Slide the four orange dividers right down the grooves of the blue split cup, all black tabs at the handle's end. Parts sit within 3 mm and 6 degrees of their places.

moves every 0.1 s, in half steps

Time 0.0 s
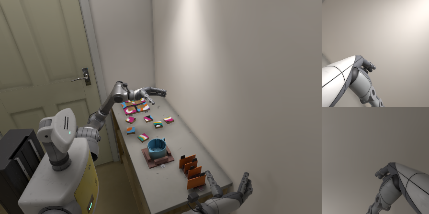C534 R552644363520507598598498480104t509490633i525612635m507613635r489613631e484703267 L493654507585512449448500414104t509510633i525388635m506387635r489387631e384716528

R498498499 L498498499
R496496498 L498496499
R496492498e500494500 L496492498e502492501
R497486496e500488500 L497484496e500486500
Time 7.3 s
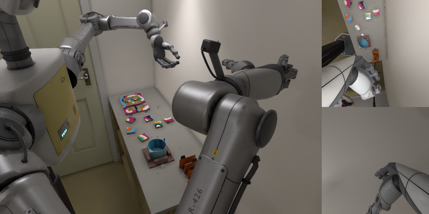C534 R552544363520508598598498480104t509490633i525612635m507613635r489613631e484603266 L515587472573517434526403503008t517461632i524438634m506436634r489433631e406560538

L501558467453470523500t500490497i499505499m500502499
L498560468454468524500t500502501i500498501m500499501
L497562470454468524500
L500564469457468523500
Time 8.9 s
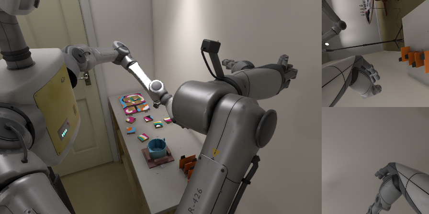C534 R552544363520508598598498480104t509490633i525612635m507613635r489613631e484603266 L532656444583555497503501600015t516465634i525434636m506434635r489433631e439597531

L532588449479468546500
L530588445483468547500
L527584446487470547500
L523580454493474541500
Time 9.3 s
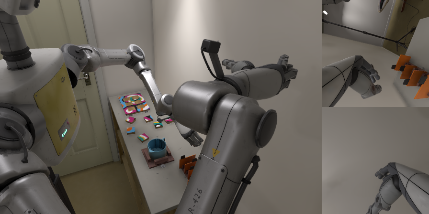C534 R552544363520508598598498480104t509490633i525612635m507613635r489613631e484603266 L539677435559580505477511597015t516465634i525434636m506434635r489433631e460598520

L518572464495480531500
L507554477497488519500
L501536489
L496518496
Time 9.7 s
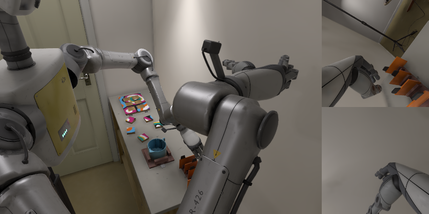C534 R552544362520507598598498480104t509490633i525612635m507613635r489613631e484602266 L541690430545589509466508594015t516465634i525434636m506434635r489433631e469602512

L496504498500500500500
L498498499
hold
L497500501
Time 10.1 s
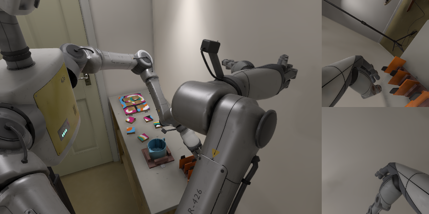C534 R552544363520507598598498480104t509490633i525612635m507613635r489613631e484603266 L541691430545589509466508594015t516465634i525434636m506434635r489433631e469603511

L492506507
L486514515
L483528521501500498500
L486538520
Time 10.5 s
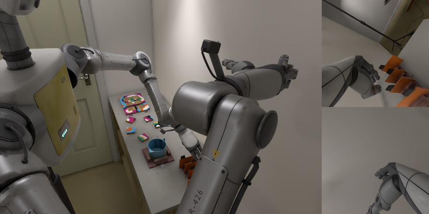C534 R552544363520507598598498480104t509490633i525612635m507613635r489613631e484603266 L539694432545589509466508594015t516465634i525434636m506434635r489433631e465606513

L489544513
L496542503
L498536499
L498526499
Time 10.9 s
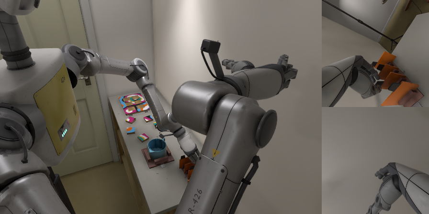C534 R552544363520508598598498480104t509490633i525612635m507613635r489613631e484603266 L538704434545589509466508594015t516465634i525434636m506434635r489433631e462615511

L498512499
hold
L497498501
hold
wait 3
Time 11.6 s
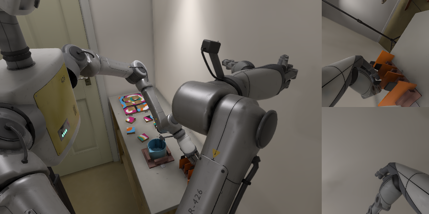C534 R552544363520507598598498480104t509490633i525612635m507613635r489613631e484603266 L538705434546589509466508594015t516465634i525434636m506434635r489433631e461617511

L498496499
hold
hold
hold
Lt504479495i499513496m500512494
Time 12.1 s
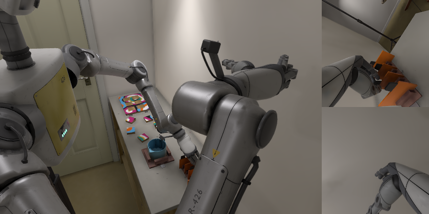C534 R552544363520507598598498480104t509490633i525612635m507613635r489613631e484603266 L538705434546589509466508594014t516464634i525434636m506434635r489433631e461616511

Lt505476493m499512494
Lt505477492i499513495m499512494
Lt505474487i498512494m499512493
Lt506472485
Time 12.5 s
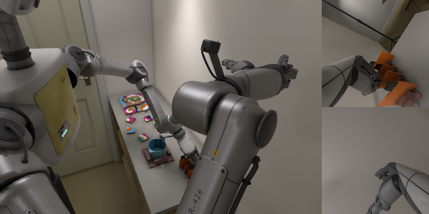C534 R552544363520507598598498480104t509490633i525612635m507613635r489613631e484603266 L538705434546589509466508594000t518454632i524441634m506440632r489433631e461616511

Li498512494
hold
hold
Lt505474486
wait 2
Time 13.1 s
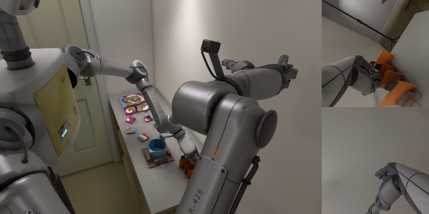C534 R552544363520507598598498480104t509490633i525612635m507613635r489613631e484603266 L538705434546589509466508594000t518453632i525440634m506439632r489433631e461616511

L497482501
L497464501
L498444499
L496432498
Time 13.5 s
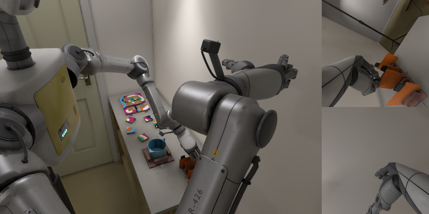C534 R552544363520507598598498480104t509490633i525612635m507613635r489613631e484603266 L538697434546589509466508594000t518453632i525440634m506440632r489433631e463611513

L492424503502498501500
L487422507502494501500e518422518
L471426517499488502500e499432524
L454436529499482502500e477446533
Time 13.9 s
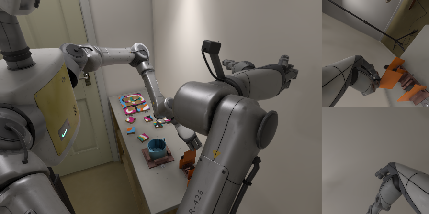C534 R552544363520507598598498480104t509490633i525612635m507613635r489613631e484603266 L534681437544589512460508591000t518453632i525439634m506440632r489433631e464595518

L436456542500476500500e456468538
L425476552500472500500e442486540
L416492556499468502500e434500538
L415498558499466502500e434502534
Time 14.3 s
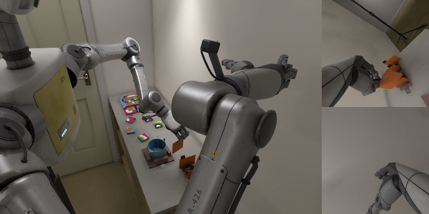C534 R552544363520507598598498480104t509490633i525612635m507613635r489613631e484603266 L517676448540589520441508581000t518453632i525439634m506440632r489433631e452591527

L415500558500466500500e436500530
L419500555500466500500e437500527
L427504548499470502500e445502520
L440510539499476502500e460502513
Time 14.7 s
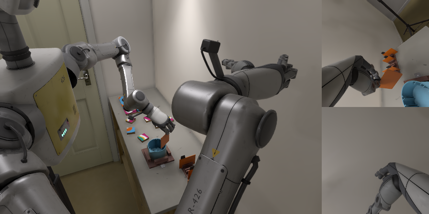C534 R552544363520507598598498480104t509490633i525612635m507613635r489613631e484603266 L501677459534590528424508565000t518453632i525439634m506440632r489433631e438591533

L461518525500486500500
L481522511502494501500
L494516504502498501500
hold
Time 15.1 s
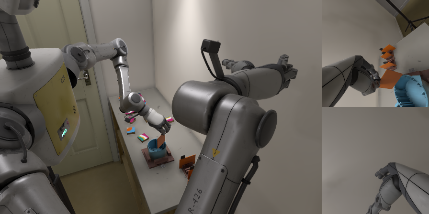C534 R552544363520508598598498480104t509490633i525612635m507613635r489613631e484603266 L497681462532590530421508561000t518453632i525439634m506440632r489433631e434593533

hold
hold
hold
hold
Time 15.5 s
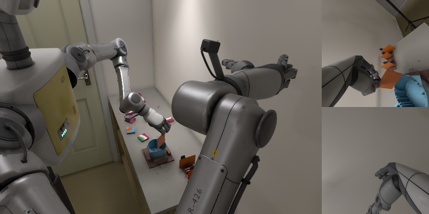C534 R552544363520507598598498480104t509490633i525612635m507613635r489613631e484603266 L497681462532590530422508561000t518453632i525439634m506440632r489433631e434593533

L499508502501500498500
L500518504
L498520504
L499516502501500498500
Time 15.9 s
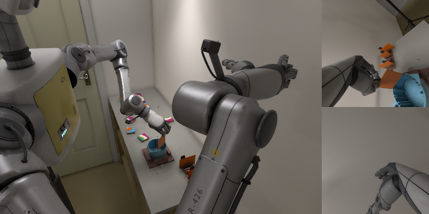C534 R552544363520508598598498480104t509490633i525612635m507613635r489613631e484603266 L498684463533589531422508562000t518453632i525439634m506440632r489433631e434595533

L498510499
L498506499
L498504499
hold
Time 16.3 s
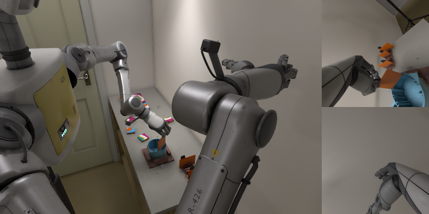C534 R552544363520508598598498480104t509490633i525612635m507613635r489613631e484603266 L498686463534589531422508561000t518453632i525439634m506440632r489433631e434596532

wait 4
L496498498
hold
hold
hold
L496508498501500498500
L496518496502502496500
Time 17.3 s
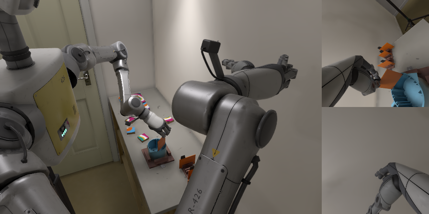C534 R552544363520508598598498480104t509490633i525612635m507613635r489613631e484603266 L498687463534589531422509562000t518453632i525440634m506440632r489433631e434597532

L493522496504502497500
L495522497504500497500
L496514498
hold
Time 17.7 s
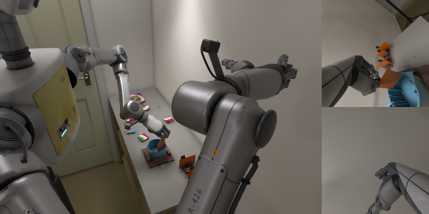C534 R552544363520508598598498480104t509490633i525612635m507613635r489613631e484603266 L497690462536588532422509562000t518453632i525440634m506440632r489433631e434601531

hold
L497512501
L497526501e510512494
L498536499499500502500
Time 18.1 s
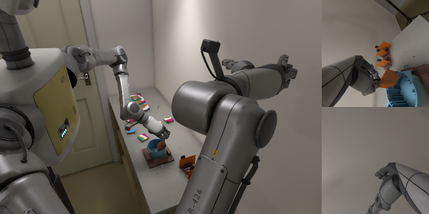C534 R552544363520507598598498480104t509490633i525612635m507613635r489613631e484603266 L497693462536587532422509562000t518453632i525439634m506440632r489433631e434602531

L500538500
L498540499497500501500
L497540501
L497534501499500502500
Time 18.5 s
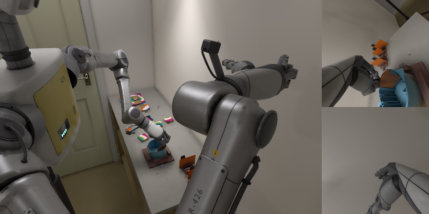C534 R552544363520508598598498480104t509490633i525612635m507613635r489613631e484603266 L497701462535588531422509562000t518453632i525440634m506440632r489433631e434608529

L497526501
L498516499
hold
hold
